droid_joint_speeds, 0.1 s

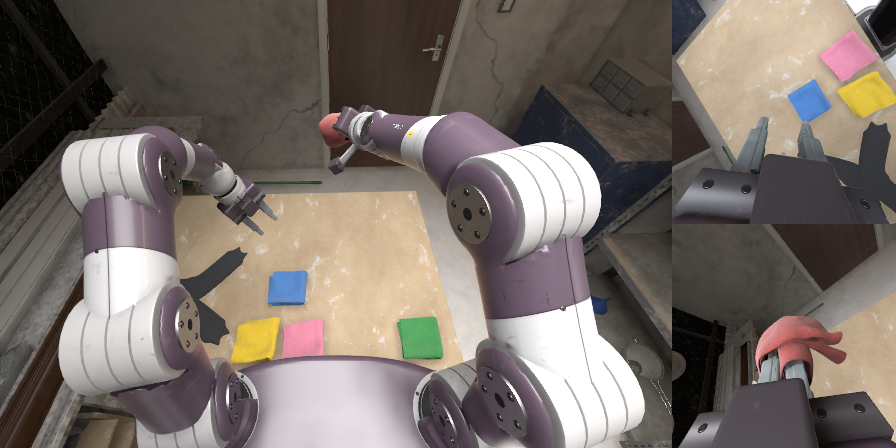R joints -17 1 37 82 -148 1 -174, 615 -24 1392, 84 24 -48, -6 -84 -54, 10. L joints 11 17 32 84 29 51 -165, 480 185 1198, 7 -37 -93, -70 64 -31, 40. Torso joints 914. Base. Head 0 52. Camera 18 1 1783, 62 0 -79, 0 -100 0

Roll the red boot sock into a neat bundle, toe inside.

[0.00, 0.00, 0.00, 0.00, 0.00, 0.00, 0.00, 1.00, 0.00, 0.00, 0.00, 0.00, 0.00, 0.00, 0.00, 0.57, 0.000, 0.000, 0.000, 0.00, 0.00, 0.00]
